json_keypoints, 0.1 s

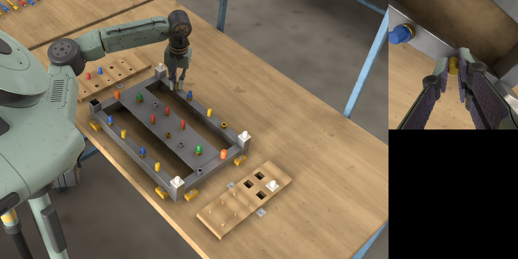R 774 75 66, 1 0 -100, -49 87 0, 12. Base. Camera -139 -736 1146, 54 42 -73, 67 -74 6
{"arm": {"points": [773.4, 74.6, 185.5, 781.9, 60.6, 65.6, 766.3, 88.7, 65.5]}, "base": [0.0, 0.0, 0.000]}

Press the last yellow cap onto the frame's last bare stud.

{"arm": {"points": [774.3, 74.7, 179.4, 779.2, 65.8, 59.4, 769.3, 83.6, 59.4]}}
